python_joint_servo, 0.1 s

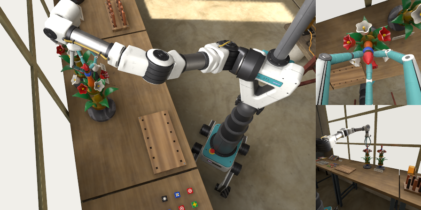R joints 117 21 80 56 -110 -103 99, 355 -725 397, 1 0 -100, -100 0 -1, 27, tips 0 -20 198, 17 11 199, -15 11 198. Torso joints 403. Base. Camera 810 -116 1289, -43 -23 -87, -49 87 1
arm.servo_j([2.048, 0.372, 1.401, 0.969, -1.926, -1.790, 1.728])
arm.gripper.move(0.027)
arm.move_thumb(0.000, -0.020, 0.198)
arm.move_index(0.017, 0.011, 0.199)
arm.move_middle(-0.015, 0.011, 0.198)
torso.move(0.403)
base.move(0.000, 0.000, 0.000)

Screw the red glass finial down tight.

arm.servo_j([2.048, 0.372, 1.401, 0.971, -1.926, -1.789, 1.729])
arm.gripper.move(0.034)
arm.move_thumb(0.000, -0.026, 0.199)
arm.move_index(0.022, 0.014, 0.199)
arm.move_middle(-0.021, 0.013, 0.198)
